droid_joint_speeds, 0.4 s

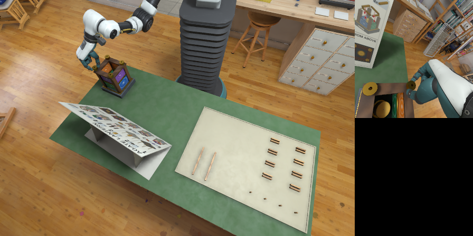R joints 41 28 80 2 -89 32, 570 -494 182, -1 0 -100, 73 -69 0, 11, tips 15 27 124, 15 61 126, 7 45 63, -10 42 56, -22 41 51. Torso joints 352. Base. Camera 1091 93 823, -45 -14 -88, -23 97 -4

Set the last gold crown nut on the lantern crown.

[0.00, 0.01, 0.01, 0.01, 0.00, 0.00, 1.00, 0.000, 0.000, 0.000, 0.000, 0.000, 0.000, 0.000, 0.000, 0.000, 0.000, 0.000, 0.000, 0.000, 0.000, 0.000, 0.000, 0.000, 0.000, 0.000]
